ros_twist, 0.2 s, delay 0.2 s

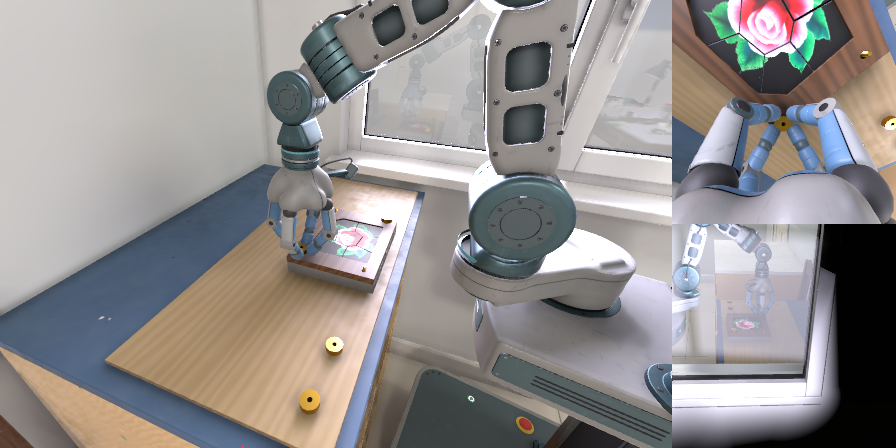R 490 161 64, 0 0 -100, -20 98 0, 20, tips 0 -19 156, 18 0 156, 0 20 156, -21 0 157. Base. Camera 216 545 393, 40 -76 -51, -87 -49 4

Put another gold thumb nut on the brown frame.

twist: {linear: {x: 0.000, y: 0.002, z: -0.001}, angular: {x: 0.00, y: -0.01, z: -2.08}}
gripper: {position: 0.005}
thumb: {thumb_x: 0.000, thumb_y: 0.000, thumb_z: 0.000}
index: {index_x: 0.000, index_y: 0.000, index_z: 0.000}
middle: {middle_x: 0.000, middle_y: 0.000, middle_z: 0.000}
ring: {ring_x: 0.000, ring_y: 0.000, ring_z: 0.000}
cmd_vel: {linear: {x: 0.000, y: 0.000}, angular: {z: 0.00}}
